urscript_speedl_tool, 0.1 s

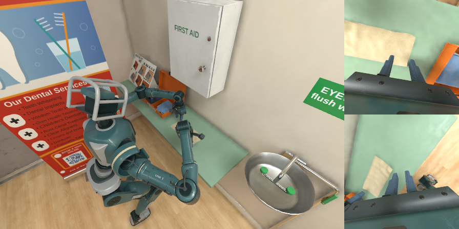R 86 794 575, 24 95 18, -13 22 -97, 20. L 22 855 861, 0 100 0, -60 0 80, 41. Base. Camera 935, -3 69 73, 100 4 0

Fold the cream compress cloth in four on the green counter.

speedl(in_tool([0.000, 0.000, 0.000, 0.00, 0.00, 0.00]), a=5) # right
rq_move(209) # right
speedl(in_tool([0.000, -0.005, 0.088, 0.00, 0.00, 0.00]), a=5) # left
rq_move(159) # left
set_base([0.000, 0.000, 0.00])
